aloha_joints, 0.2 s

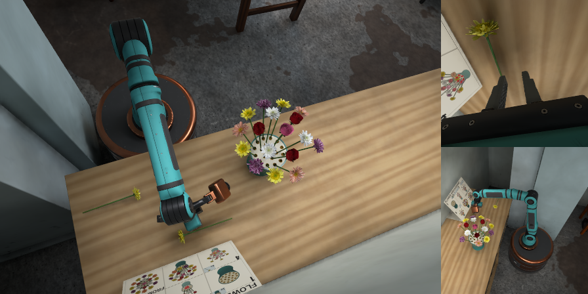R joints 13 6 101 17 71 -103, 718 -84 895, 10 26 -96, -99 8 -8, 28. Base. Camera 832 -184 1968, -26 28 -92, 51 85 11
[0.219, 0.107, 1.754, 0.292, 1.246, -1.806, 0.25, 0.000, 0.000, 0.000]

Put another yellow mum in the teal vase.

[0.278, 0.211, 1.673, 0.444, 1.320, -1.797, 0.25, 0.000, 0.000, 0.000]
